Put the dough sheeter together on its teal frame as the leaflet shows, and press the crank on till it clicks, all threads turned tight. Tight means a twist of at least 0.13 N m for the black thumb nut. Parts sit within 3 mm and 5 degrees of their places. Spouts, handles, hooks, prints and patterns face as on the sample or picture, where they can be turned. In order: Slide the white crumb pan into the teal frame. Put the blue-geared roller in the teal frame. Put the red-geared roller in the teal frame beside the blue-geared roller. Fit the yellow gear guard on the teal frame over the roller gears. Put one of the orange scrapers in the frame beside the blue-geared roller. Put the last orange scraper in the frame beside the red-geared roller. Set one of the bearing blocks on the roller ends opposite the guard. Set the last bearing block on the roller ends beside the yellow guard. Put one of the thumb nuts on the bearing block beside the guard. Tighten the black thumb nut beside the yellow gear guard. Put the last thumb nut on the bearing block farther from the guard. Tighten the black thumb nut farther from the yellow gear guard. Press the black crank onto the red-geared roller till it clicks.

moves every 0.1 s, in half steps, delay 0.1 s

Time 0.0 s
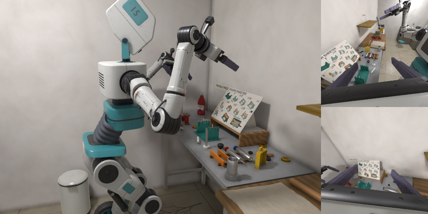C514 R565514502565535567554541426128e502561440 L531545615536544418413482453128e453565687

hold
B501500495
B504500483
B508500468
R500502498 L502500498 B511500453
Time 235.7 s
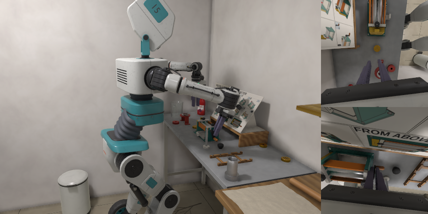C514 R576623571462592490525499403008e573556508 L558598644500600500409500459026e494531685

R518468499502500494500
R519480485503500484500
R519496473505500478500
R515512475507500478500
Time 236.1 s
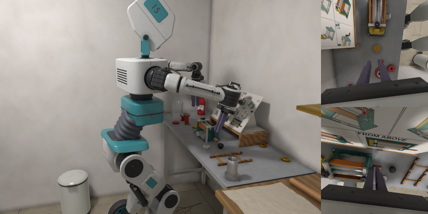C514 R579619569470595492525499403008e574553506 L558598644500600500409500459026e494531685

R513526484507500480500
R510536494505500482500
R508540498505500484500
R504538500502500488500
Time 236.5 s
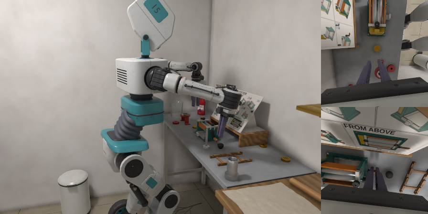C514 R582625566484599496525500403008e572554497 L558598644500600500409500459026e494531685

R500532500502500490500
R494518500
R488508496
R486502496
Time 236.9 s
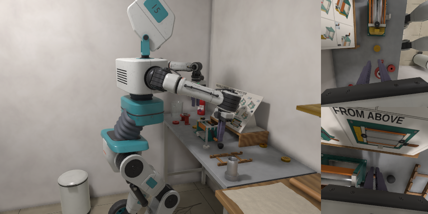C514 R581631566490599498525500403008e570556495 L558598644500600500409500459026e494531685

R486502496
R488500496
R490500498
hold
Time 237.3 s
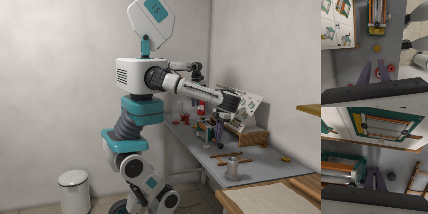C514 R578631565490599498525500403008e570557494 L558598644500600500409500459026e494531685

hold
hold
R506490498
R510474494
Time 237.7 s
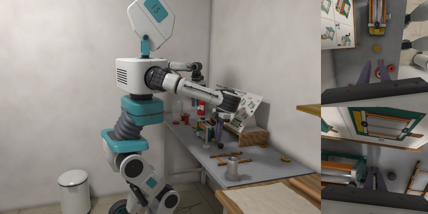C514 R578631565490599497525500403008e570557494 L558598644500600500409500459026e494531685

R513454484
R513438476500500500540
R509426464500500500540
R504420452500500500540
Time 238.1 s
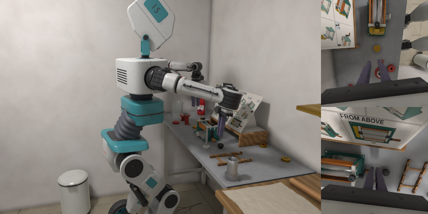C514 R581619561490599498525500403008e570552491 L558598644500600500409500459026e494531685

R498418440500500500540
R494422432498500500537
R494430434
R494438442
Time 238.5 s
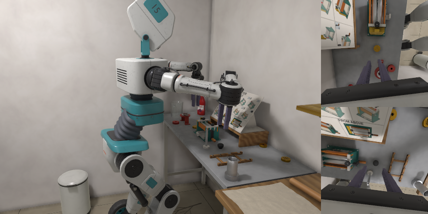C514 R580602548491600498525500403060e566545479 L558598644500600500409500459026e494531685

R497456458500500502500
R499474476
R498488490
hold
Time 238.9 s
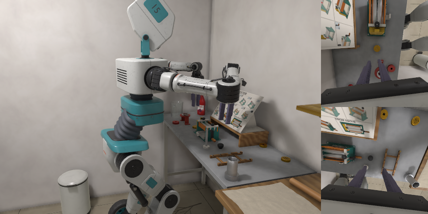C514 R579593540490600498525500403060e562541472 L558598644500600500409500459026e494531685

hold
hold
hold
hold
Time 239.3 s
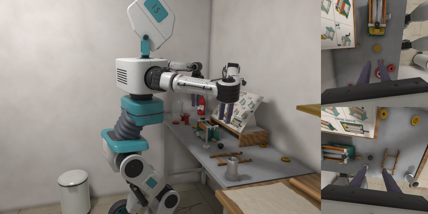C514 R579593540490599498525500403060e562540472 L558598644500600500409500459026e494531685

hold
hold
hold
hold
